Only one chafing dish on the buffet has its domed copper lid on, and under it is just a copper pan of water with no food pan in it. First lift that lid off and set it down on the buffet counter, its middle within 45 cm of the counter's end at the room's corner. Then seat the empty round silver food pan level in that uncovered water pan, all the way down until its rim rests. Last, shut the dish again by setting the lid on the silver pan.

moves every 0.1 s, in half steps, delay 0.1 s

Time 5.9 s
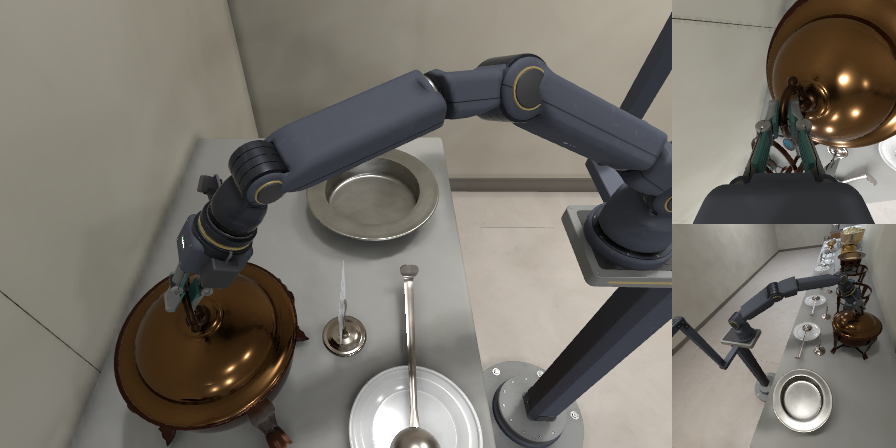C550 R444618319442580486575559529011e545571357

hold
hold
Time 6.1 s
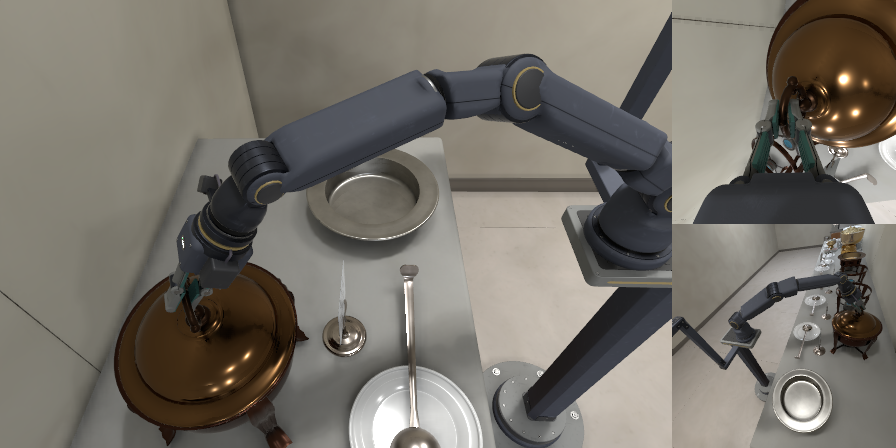C550 R444618319442580486575559529011e545571357

hold
hold
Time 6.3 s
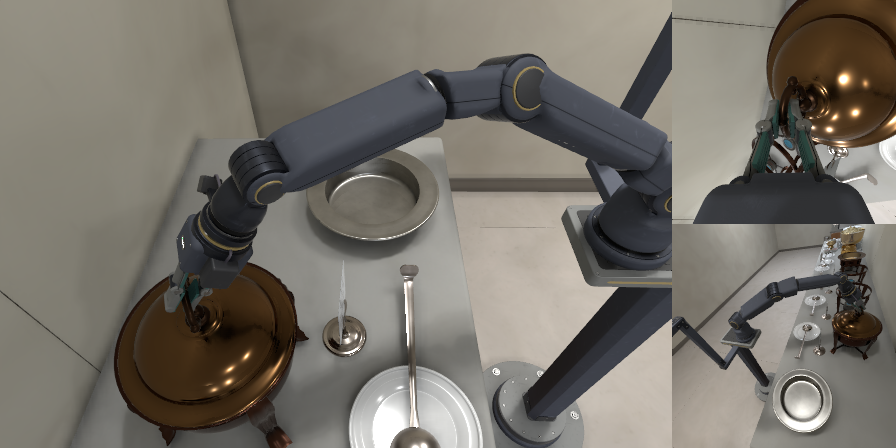C550 R444618319442580486575559529011e546571357

R502494500
R502492500
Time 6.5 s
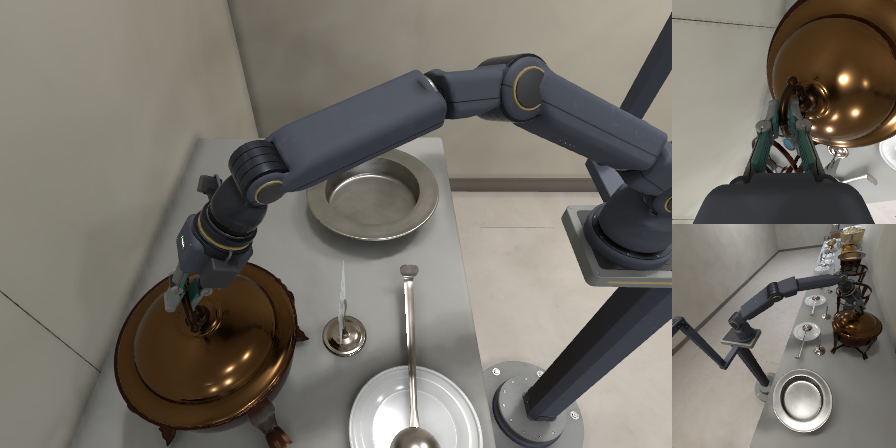C550 R444618319442580486575559529011e546571357

hold
hold
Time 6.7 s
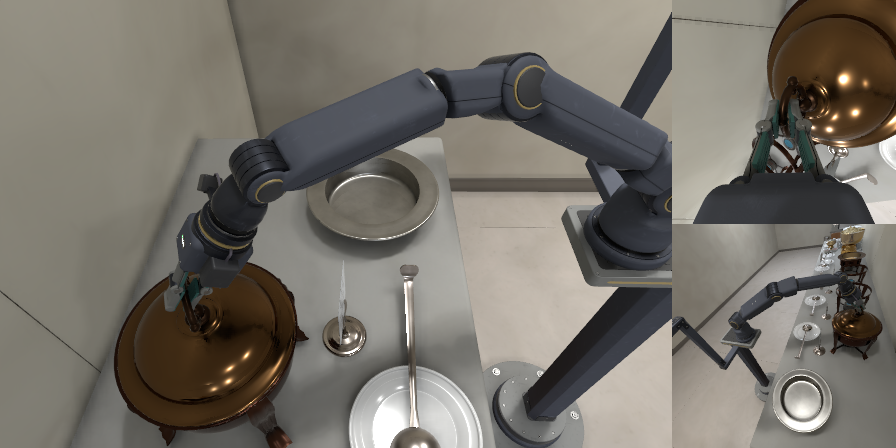C550 R444618319442580486575559529011e546571357

hold
R500488500500502500500
